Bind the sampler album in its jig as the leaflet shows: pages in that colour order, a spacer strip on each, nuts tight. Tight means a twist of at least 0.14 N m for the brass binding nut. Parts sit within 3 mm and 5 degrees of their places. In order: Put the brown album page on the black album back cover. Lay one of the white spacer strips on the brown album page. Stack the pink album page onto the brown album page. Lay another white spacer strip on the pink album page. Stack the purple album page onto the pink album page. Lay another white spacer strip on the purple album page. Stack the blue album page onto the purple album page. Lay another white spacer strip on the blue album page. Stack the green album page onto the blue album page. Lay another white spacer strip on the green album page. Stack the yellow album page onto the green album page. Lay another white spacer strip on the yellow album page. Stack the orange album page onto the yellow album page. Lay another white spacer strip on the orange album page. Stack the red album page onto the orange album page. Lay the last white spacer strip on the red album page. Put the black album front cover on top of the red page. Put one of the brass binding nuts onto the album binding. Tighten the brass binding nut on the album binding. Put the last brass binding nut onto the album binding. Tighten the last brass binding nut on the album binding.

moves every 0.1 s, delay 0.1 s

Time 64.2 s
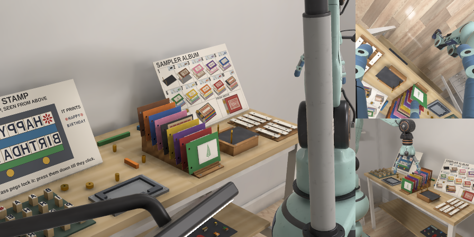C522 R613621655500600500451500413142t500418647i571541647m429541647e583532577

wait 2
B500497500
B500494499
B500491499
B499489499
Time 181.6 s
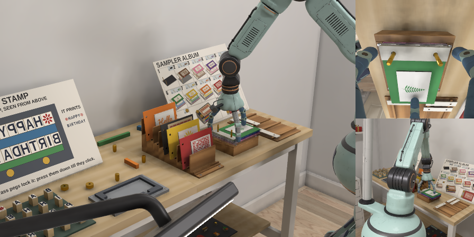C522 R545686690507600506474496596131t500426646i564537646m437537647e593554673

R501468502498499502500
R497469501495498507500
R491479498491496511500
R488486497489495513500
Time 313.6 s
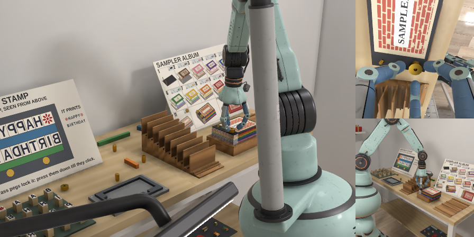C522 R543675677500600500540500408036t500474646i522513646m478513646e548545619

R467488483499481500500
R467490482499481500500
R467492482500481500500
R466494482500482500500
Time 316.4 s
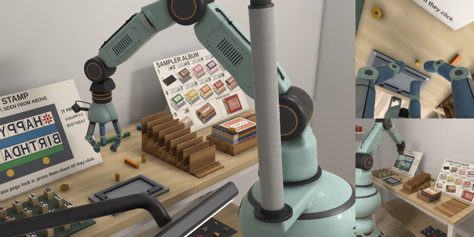C522 R437673622500600500567500574036t500474646i522513646m478513646e502560596

R468512483500482500500
R468514483499482501500
R469516484499481501500
R471518485500482501500
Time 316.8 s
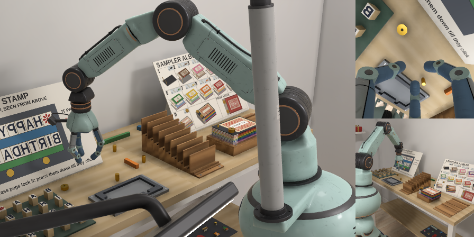C522 R421679614501600499540500592036t500474646i522513646m478513646e492571594

R474518487500484501500
R479517489500486501500
R486512493500490501500
R492507495500495501500
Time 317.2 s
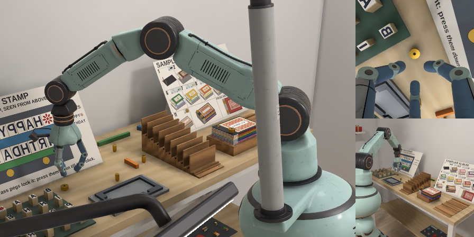C522 R412686609501600499521501598036t500474646i522513646m478513646e485581592

hold
hold
R500499501500500500500
hold
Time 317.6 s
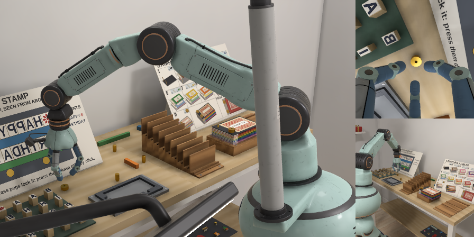C522 R411687608500600499518501598036t500474646i522513646m478513646e485582592

hold
R500511501
R500521502
R499523502
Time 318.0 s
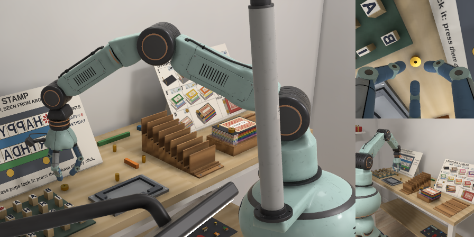C522 R411692609500600499518501598036t500474646i522513646m478513646e484585592

R499519501
R500514500
R500510500
R500505500
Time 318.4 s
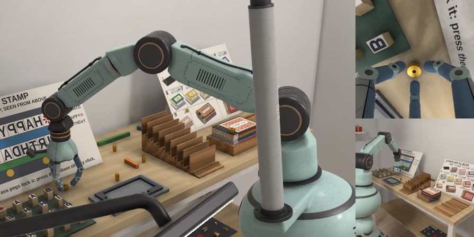C522 R411698609500600499518501598036t500474646i522513646m478513646e482589593

R500502500
hold
Rt500505500i497498500m503498500
hold
Rt500505500i497498500m503498500
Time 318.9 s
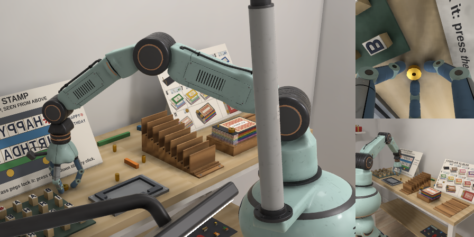C522 R411699609500600499518501598032t500477646i521512646m479512646e482589593

Rt500505500i496498500m503498500
Rt500505500m503498500
Rt500505500i496498500m503498500
Rt500505500i496498500m504498500
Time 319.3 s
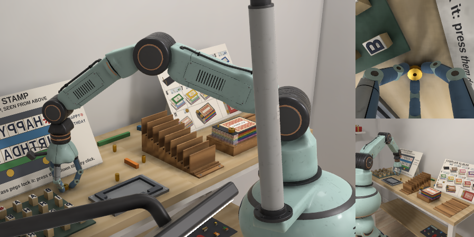C522 R411699609500600499518501598023t500482647i517510646m483510646e482589593

Rt500499500i499499500m499500500
Rt500504498i496497498m505497498
Rt500508496i491494495m510494495
Rt500512495i487493493m514492493
Rt500511495
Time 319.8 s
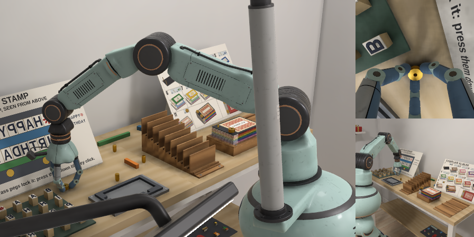C522 R411699609500600499518501598019t500484646i516509646m484510646e482589593

Rm513492493
hold
hold
R501492500500499500500
R504483500500497500500
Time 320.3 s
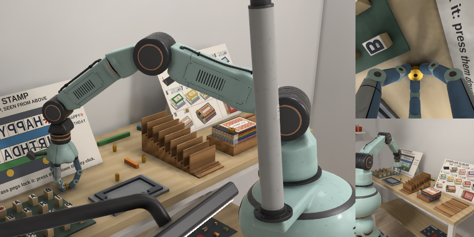C522 R411699609500600499518501598018t500485646i515509646m484510646e483588593

R516474500500491500500
R528469501500485500500
R534469504500482500500
R537472508500481500500
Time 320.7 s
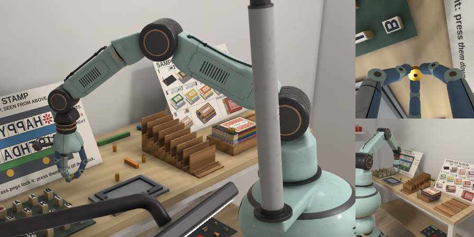C522 R419687610500600499501501600018t500485646i515509646m484510646e491572593

R537477513500481499500
R538479517500481499500
R539483520500481499500
R539485522500480499500
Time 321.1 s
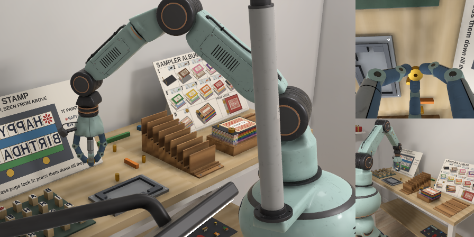C522 R438676617499600500469500595018t500485646i515509646m484510646e503558595

R538487523500481499500
R538488525501482499500
R538490527501481499500
R538491528500481499500
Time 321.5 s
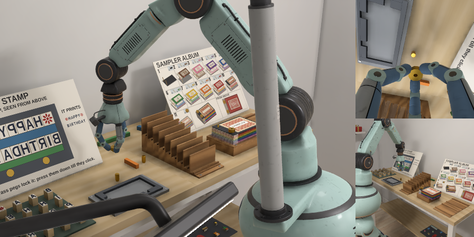C522 R455671628500600500443500582018t500485646i515509646m484510646e514550598

R537493528500481499500
R537494529500481499500
R537495529500481499500
R537496529500481499500
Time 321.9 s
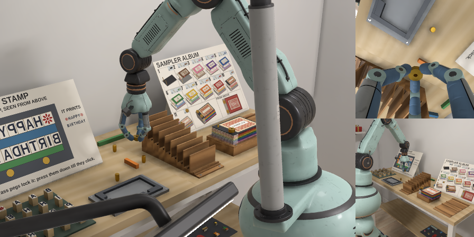C522 R471668640500600499421500562018t500485646i515509646m484510646e522546602

R536497529501481500500
R535497530501481500500
R536498531501481499500t500509495i488495494m513491492
R536499531500481499500
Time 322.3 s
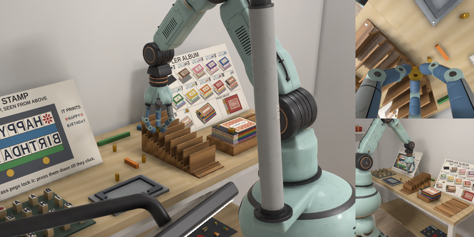C522 R485667652499600500408500540018t500485646i515509646m484510646e529544606

R535500531500481499500
R535501531501481499500
R535502531501481499500
R535503531501481499500
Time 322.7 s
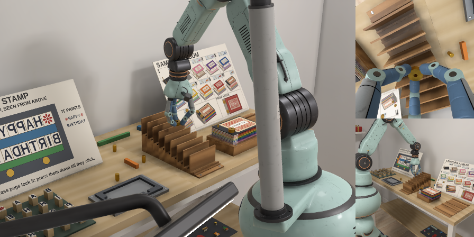C522 R501667665500600499401500512018t500485646i515509646m484509646e535545612

R536505531500481499500
R535506531500481500500
R534507531501481500500
R534509529501481499500
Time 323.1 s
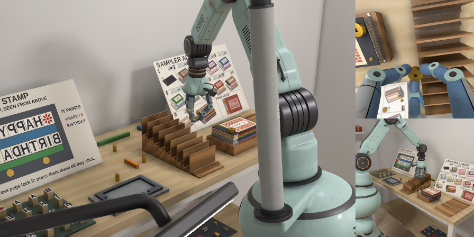C522 R519670681500600499402500479018t500485646i515509646m484509646e540548620

R531511526501483499500
R525511522501486500500
R517507514500490500500
R510504508500495499500
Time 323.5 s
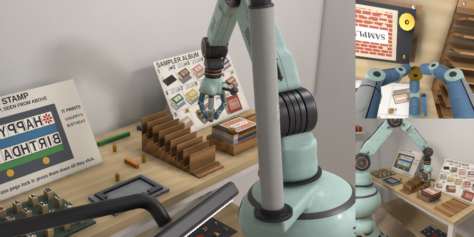C522 R530674690500600499409499459018t500485646i515509646m484509646e543552627

R504502504501498499500
hold
hold
hold
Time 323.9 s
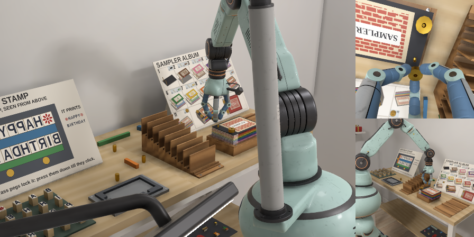C522 R531674691501600500410501457018t500485646i515509646m484509646e544553628

R506503496i489494495m514492493
R511507494
R508508496499500501500
R503507499
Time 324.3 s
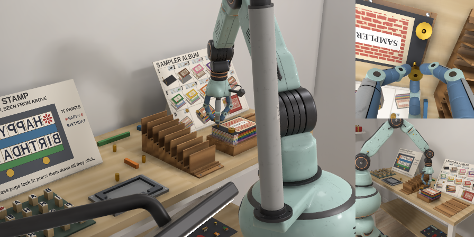C522 R534677690500600499410500457018t500485646i515509646m484509646e545553629

R501506500
R500505499
hold
R500501500
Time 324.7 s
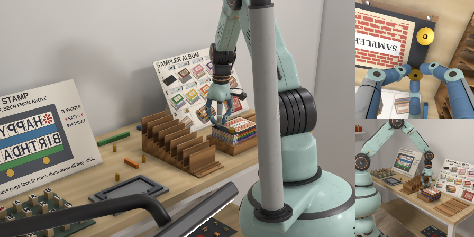C522 R534679689500600499410499457018t500485646i515509646m484509646e545553629

hold
hold
R500500500500522500500
R500500500500545500500t499508497i490494495m513493494
R500500500500552499500t499508497i490495495m512493494
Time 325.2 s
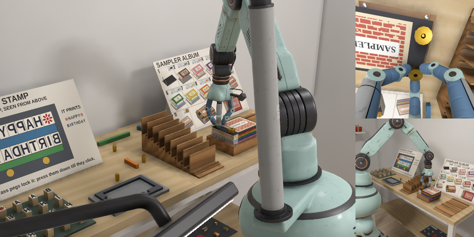C522 R534679689500600499402500479018t500485646i515509646m484510646e545553629

R500501500500552499500t499507497m511492494
R500501501500552500500t499507497i489496495
R500500501500553500500t499507497
R501501501500553500500
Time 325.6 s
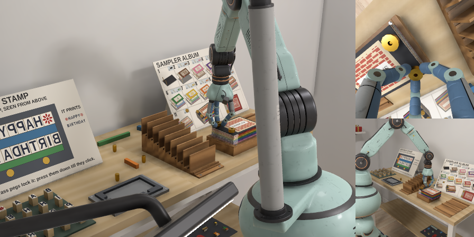C522 R534679689500600499423501564019t500485646i516508646m485510646e544554629

R501501500500552500500
R501500500500552500500
R501501500500552500500
R501501500500552500500
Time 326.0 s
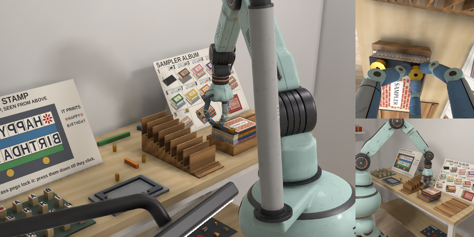C522 R534679689500600499492501600019t500485646i516508646m485510646e544554629

R501501500500552500500i489497496m509492495
R501501500500552500500
R502501500500552500500
R502501500500552500500
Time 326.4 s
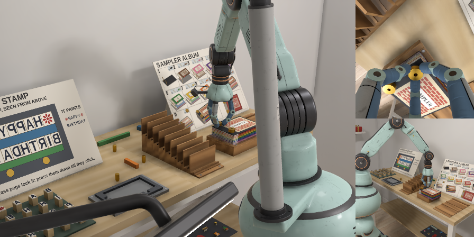C522 R534679689500600499558501581019t500484646i517508646m485510646e544554629

R502501500500552500500
R502501500499553499500i489498495
R502501499499553499500
R501501499500552500500
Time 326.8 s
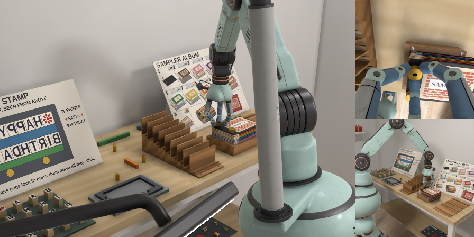C522 R534679690500600499599500515019t500483647i516508646m485509646e544554630

R501501499500552500500
R501501499500553500500
R501501499500552499500
R501501499499553499500
